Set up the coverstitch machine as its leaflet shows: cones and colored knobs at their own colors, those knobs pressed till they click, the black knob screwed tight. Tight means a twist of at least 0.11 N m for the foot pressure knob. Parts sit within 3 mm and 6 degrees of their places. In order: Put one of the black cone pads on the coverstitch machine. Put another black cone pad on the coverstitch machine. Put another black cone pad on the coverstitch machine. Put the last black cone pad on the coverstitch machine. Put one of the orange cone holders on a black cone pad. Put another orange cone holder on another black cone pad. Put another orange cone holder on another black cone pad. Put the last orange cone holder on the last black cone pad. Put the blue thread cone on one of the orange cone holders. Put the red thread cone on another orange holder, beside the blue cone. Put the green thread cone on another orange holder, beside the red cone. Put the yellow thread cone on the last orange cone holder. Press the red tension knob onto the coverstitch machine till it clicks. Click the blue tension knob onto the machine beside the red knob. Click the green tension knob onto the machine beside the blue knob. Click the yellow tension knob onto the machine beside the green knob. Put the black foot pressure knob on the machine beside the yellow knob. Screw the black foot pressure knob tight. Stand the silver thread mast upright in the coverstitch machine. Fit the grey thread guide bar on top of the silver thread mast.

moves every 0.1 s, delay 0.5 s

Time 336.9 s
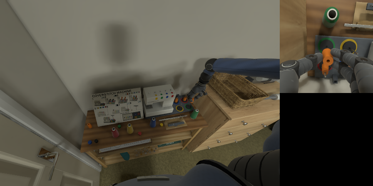C545 R623685409497600499402497480015t500481676i515519678m485519678e669551322

hold
R499499498
hold
hold
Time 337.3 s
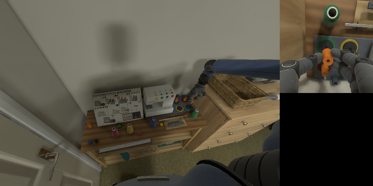C545 R623687409497600499402497480015t500481676i515519678m485519678e669552323

R500506499t500508498m500492497
R500514499
R499520499
R499521499e493505510
R499520499
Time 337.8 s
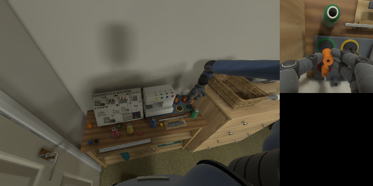C545 R623688409497600499402497480015t500481676i515519678m485519678e669552323

R499516499
R500513498
R500509498
R499504498
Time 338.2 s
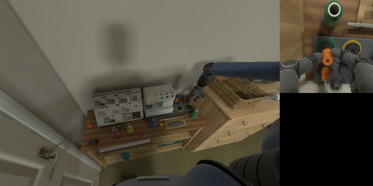C545 R623694409497600499402497480015t500480677i515519678m485518678e668554325

R499500499
hold
hold
Rt500506498i500494498m500494498
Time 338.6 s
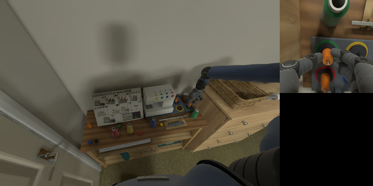C545 R623702409497600499402497480015t500481677i515519678m485518678e665556328

Rt500502499i500498499m500498499
Rt500499500i500501500m500501500
Rt500498500i500502500m500502500
Rt500497500i500503500m500503500
Rt500496500i500504500m500504500
Rt500492500i500508500m500508500
Rt500494500i500505500m500506500
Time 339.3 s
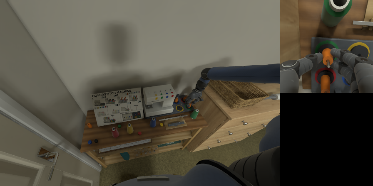C545 R623703409497600499402497480016t500480677i515519678m485519678e665556328

Rm500503500
hold
R499496499
R499487499
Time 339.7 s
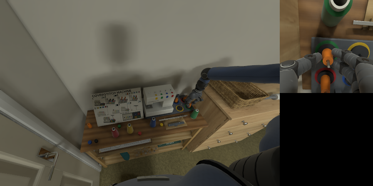C545 R623703409497600499402497480023t500477677i515522678m485522678e665556328

R499476498
R500463497
R499454494
R493454481e512486481
